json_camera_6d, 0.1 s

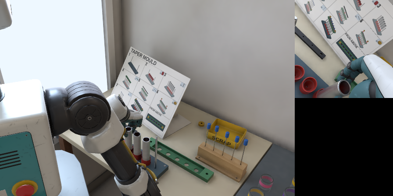R -75 134 1248, 1 82 57, 49 -50 71, 23, tips 15 28 124, 24 66 125, 6 65 125, -10 43 55, -22 42 51. Base. Camera 1729, 1 -83 -56
{"arm": {"position": [-0.075, 0.134, 1.248], "rotation": [-0.869, -0.278, 0.409, 0.494, -0.502, 0.710], "gripper": 0.023, "thumb": [0.015, 0.028, 0.124], "index": [0.024, 0.066, 0.125], "middle": [0.006, 0.065, 0.125], "ring": [-0.010, 0.043, 0.055], "little": [-0.022, 0.042, 0.051]}, "base": [0.000, 0.000, 0.000]}

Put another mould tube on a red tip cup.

{"arm": {"position": [-0.076, 0.134, 1.248], "rotation": [-0.869, -0.278, 0.409, 0.495, -0.500, 0.711], "gripper": 0.029, "thumb": [0.015, 0.024, 0.124], "index": [0.025, 0.070, 0.125], "middle": [0.006, 0.069, 0.125], "ring": [-0.011, 0.044, 0.055], "little": [-0.022, 0.042, 0.051]}, "base": [0.000, 0.000, 0.000]}
